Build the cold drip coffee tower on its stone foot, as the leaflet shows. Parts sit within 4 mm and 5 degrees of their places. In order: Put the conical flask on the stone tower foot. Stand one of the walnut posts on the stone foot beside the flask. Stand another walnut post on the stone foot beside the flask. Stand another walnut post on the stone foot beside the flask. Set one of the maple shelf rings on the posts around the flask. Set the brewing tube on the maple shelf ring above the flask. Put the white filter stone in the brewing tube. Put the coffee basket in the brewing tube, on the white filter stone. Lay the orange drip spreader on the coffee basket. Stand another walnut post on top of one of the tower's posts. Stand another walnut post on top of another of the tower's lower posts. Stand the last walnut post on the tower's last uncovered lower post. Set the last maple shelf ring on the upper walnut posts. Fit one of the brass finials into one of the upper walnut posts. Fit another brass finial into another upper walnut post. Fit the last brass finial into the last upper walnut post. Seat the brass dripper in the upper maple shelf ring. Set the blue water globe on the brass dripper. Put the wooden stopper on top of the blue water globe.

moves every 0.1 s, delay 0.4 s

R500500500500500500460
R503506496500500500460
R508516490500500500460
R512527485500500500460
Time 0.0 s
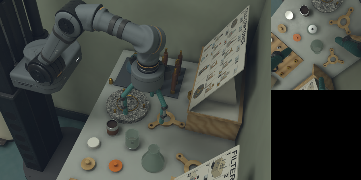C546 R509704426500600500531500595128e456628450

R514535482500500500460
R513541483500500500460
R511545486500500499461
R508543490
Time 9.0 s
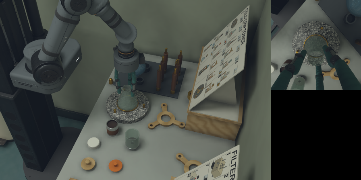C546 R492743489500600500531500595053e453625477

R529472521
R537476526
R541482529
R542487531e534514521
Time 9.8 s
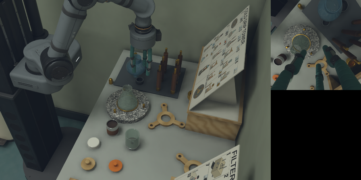C546 R515721506499600500531500595053e461625484

R512511508
R504508503
R501504500
hold
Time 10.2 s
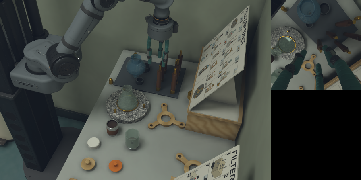C546 R528723515499600500531501595053e475632493

hold
hold
R500509500500500500484
R500519500
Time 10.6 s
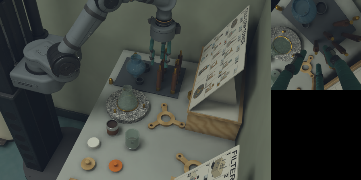C546 R528725515500600500531500595053e476633493

R500527500
R501529501
R500531500
R500531500
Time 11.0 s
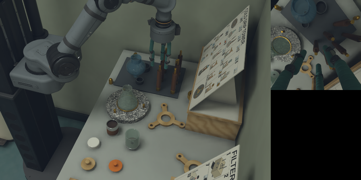C546 R528729515500600500531500595050e477634494

R500530500
R500529500
R501523500
R501516500
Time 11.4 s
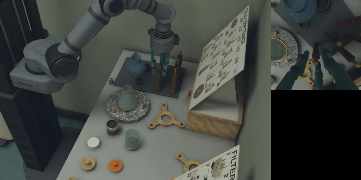C546 R528742515500600500531500595037e481640495

R500509500
hold
hold
hold
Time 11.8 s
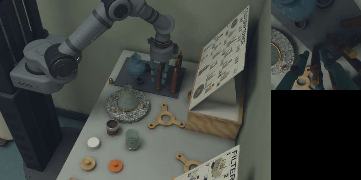C546 R528753515500600500531500595037e484644496

R500500500500500500477
hold
hold
hold
hold
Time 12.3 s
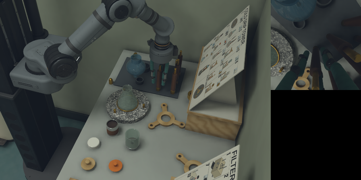C546 R528753515500600500531500595037e484645496

hold
hold
R500500500500500500492
R500492500
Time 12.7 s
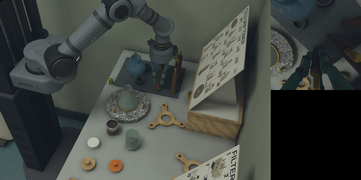C546 R528753515500600500531500595021e484645496

R500478500
R498469495
R493467486
R488470474
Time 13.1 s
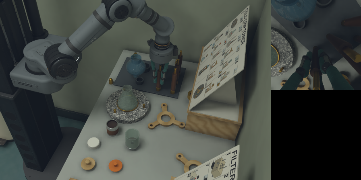C546 R528752515500600500531500595020e484644496

R482474463
R476479456
R472482455
R468486457
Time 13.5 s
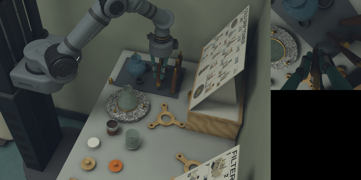C546 R527740511501600500531500595020e477636491

R464490460
R458494464e462489477
R454498470
R450503478
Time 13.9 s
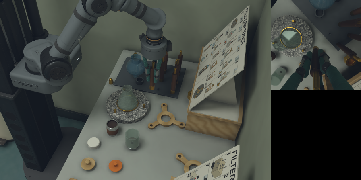C546 R516731492501600500531499595020e463628478

R448510487
R454518495
R464524500
R478523502
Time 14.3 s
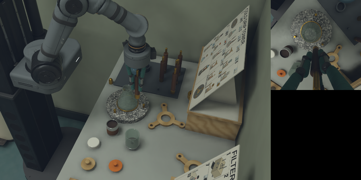C546 R494729477501600500531500595020e445622470

R491516501
R498508501
R500503500
hold
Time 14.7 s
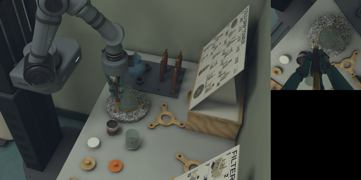C546 R479738476500600500531500595020e439621469

hold
R500501500
R500503500
R500505500
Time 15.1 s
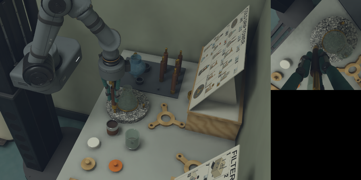C546 R478741476500600500531500595020e440622469

R501505500
R500506500
R500506500
R500505500
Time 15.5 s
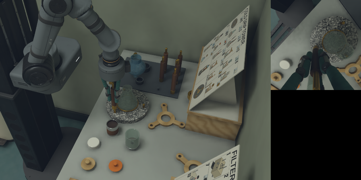C546 R478742476500600500531500595020e441623469

R500505500
R500505500
R500505500
R500505500
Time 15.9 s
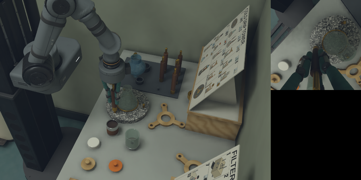C546 R478745476500600500531500595020e443624470

R500506500
R500506500
R500504500
hold
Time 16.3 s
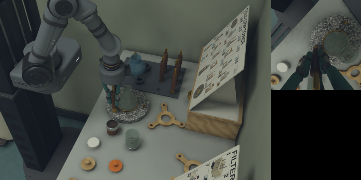C546 R478747476500600500531500595020e445625470

hold
R500500500500500500511
hold
hold
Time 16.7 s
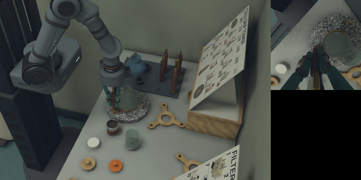C546 R478749476500600500531500595020e447625470

hold
hold
hold
hold
hold
